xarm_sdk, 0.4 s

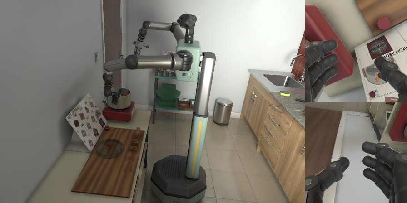R 554 -394 466, 27 9 -96, -28 96 1, 19, tips 0 -19 145, 23 17 147, 0 18 147, -23 17 146. L 614 204 209, -5 -6 -100, 53 85 -7, 55, tips 0 37 145, 23 -36 146, 0 -35 146, -23 -36 147. Base. Camera 55 1762 1016, 13 -90 -43, -99 -16 5
right.set_servo_cartesian([553.6, -394.3, 466.4, 179.4, 16.3, -164.0])
right.set_gripper_position(129)
right.move_thumb(0.0, -19.3, 145.0)
right.move_index(23.0, 17.3, 146.5)
right.move_middle(0.0, 17.6, 146.5)
right.move_ring(-23.0, 17.4, 146.3)
left.set_servo_cartesian([613.7, 203.9, 208.9, -175.7, -0.4, 148.0])
left.set_gripper_position(371)
left.move_thumb(0.0, 37.3, 144.7)
left.move_index(23.0, -35.8, 146.4)
left.move_middle(0.0, -35.4, 146.4)
left.move_ring(-23.0, -35.7, 146.7)
base.move(0.0, 0.0, 0.0)

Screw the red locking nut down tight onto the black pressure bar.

right.set_servo_cartesian([554.1, -394.0, 466.3, 179.4, 16.2, -164.0])
right.set_gripper_position(131)
right.move_thumb(0.0, -19.4, 145.0)
right.move_index(23.0, 17.2, 146.6)
right.move_middle(0.0, 17.9, 146.6)
right.move_ring(-23.0, 17.4, 146.2)
left.set_servo_cartesian([617.2, 269.7, 114.1, -176.3, 0.0, 174.1])
left.set_gripper_position(376)
left.move_thumb(0.0, 37.8, 144.7)
left.move_index(23.0, -36.3, 146.4)
left.move_middle(0.0, -35.7, 146.4)
left.move_ring(-23.0, -36.3, 146.7)
base.move(0.0, 0.1, 0.0)
